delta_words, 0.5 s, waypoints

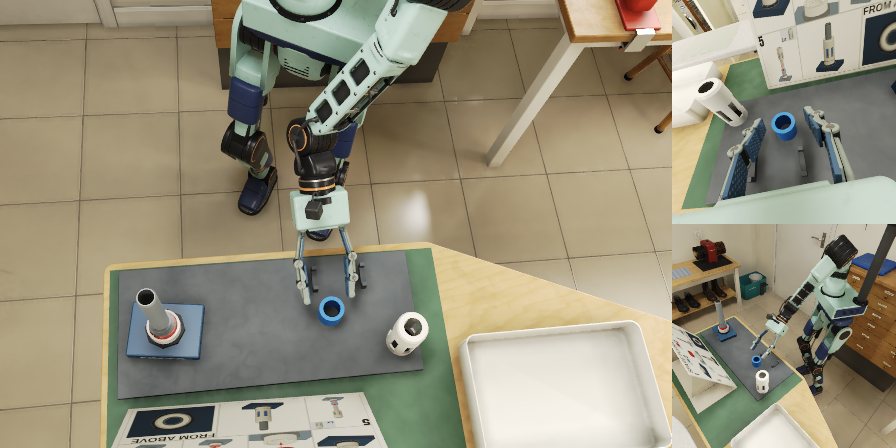R 99 1126 345, 15 58 -80, -98 0 -19, 68. Camera 1216, 9 92 39, 99 -10 0

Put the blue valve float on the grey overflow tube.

R right 6 down 10 away 1 ccw 1
